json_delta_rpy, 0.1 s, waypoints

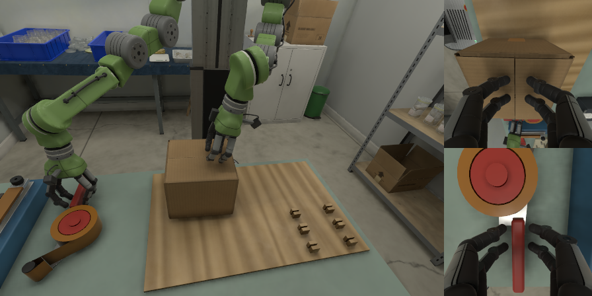R 588 -489 818, 20 2 -98, 8 -100 0, 36, tips 18 -26 147, 18 26 146, -18 25 147, -18 -26 147. L 577 -78 970, 0 -25 -97, 100 0 0, 26, tips 18 21 146, 18 -21 147, -18 -21 147, -18 21 147. Base. Camera 1043 -148 1365, -77 15 -62, 13 99 7

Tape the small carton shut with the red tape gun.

{"right": {"position": {"x": 0.2, "y": 0.3, "z": -6.4}, "rotation": {"roll": -0.5, "pitch": -0.2, "yaw": -0.3}, "grip": 0.15, "thumb": {"thumb_x": 0.0, "thumb_y": 10.7, "thumb_z": 0.0}, "index": {"index_x": 0.0, "index_y": -10.1, "index_z": 0.1}, "middle": {"middle_x": 0.0, "middle_y": -10.6, "middle_z": 0.0}, "ring": {"ring_x": 0.0, "ring_y": 10.7, "ring_z": 0.0}}, "left": {"position": {"x": -0.9, "y": -0.1, "z": -1.5}, "rotation": {"roll": -0.4, "pitch": 0.3, "yaw": 0.0}, "grip": 0.19, "thumb": {"thumb_x": 0.1, "thumb_y": -0.7, "thumb_z": 0.5}, "index": {"index_x": 0.0, "index_y": 0.8, "index_z": -0.5}, "middle": {"middle_x": 0.0, "middle_y": -0.9, "middle_z": 0.0}, "ring": {"ring_x": 0.0, "ring_y": 0.9, "ring_z": 0.2}}, "base": {"forward": 0.8, "left": -0.2, "turn_left": 0.0}}
